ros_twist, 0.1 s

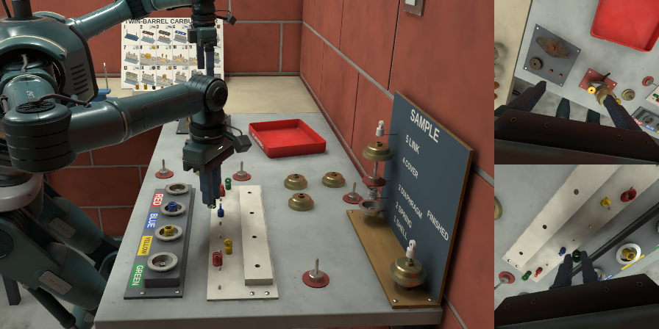R 361 -388 70, 2 1 -100, -70 -71 -2, 17. L 466 120 205, 0 0 -100, 0 -100 0, 110. Base. Camera 186 -1189 504, 27 87 -41, 96 -29 0

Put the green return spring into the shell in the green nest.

right_twist: {linear: {x: -0.127, y: -0.199, z: -0.001}, angular: {x: 0.06, y: 0.01, z: 0.46}}
right_gripper: {position: 0.009}
left_twist: {linear: {x: 0.000, y: 0.000, z: 0.000}, angular: {x: 0.00, y: 0.00, z: 0.00}}
left_gripper: {position: 0.110}
cmd_vel: {linear: {x: 0.000, y: 0.000}, angular: {z: 0.00}}
